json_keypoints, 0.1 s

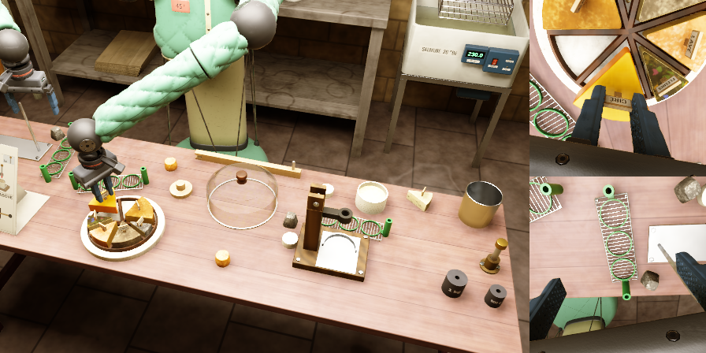R 608 -414 224, 0 0 -100, 0 -100 0, 110. L 828 -169 107, 0 0 -100, 81 -59 0, 26. Base. Camera 1754 325 1093, -72 -4 -69, -6 100 1
{"right": {"points": [607.8, -414.6, 344.4, 607.5, -349.4, 224.5, 607.6, -479.4, 224.2]}, "left": {"points": [827.6, -169.3, 226.7, 846.3, -182.7, 106.7, 809.5, -155.6, 106.7]}, "base": [0.0, 0.0, 0.000]}

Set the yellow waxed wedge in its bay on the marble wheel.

{"right": {"points": [607.5, -414.6, 344.4, 607.3, -349.4, 224.5, 607.4, -479.4, 224.4]}, "left": {"points": [827.6, -169.3, 222.4, 845.4, -182.0, 102.4, 810.2, -156.2, 102.4]}, "base": [0.0, 0.1, 0.000]}
